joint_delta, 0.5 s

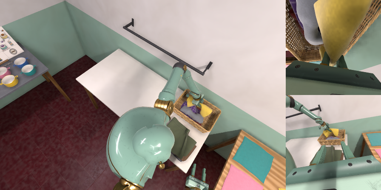R joints 61 40 -77 114 -70 27 -63, 384 48 344, 0 98 -21, 100 0 1, 48. L joints 27 101 -73 101 -130 14 14, 335 611 169, 52 14 -85, 25 92 30, 18. Torso joints 426. Base. Camera 43 -168 1288, -17 49 -86, 91 42 6

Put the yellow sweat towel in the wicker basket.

R500500500500500500499500 L538457468435396506550492 B500500500
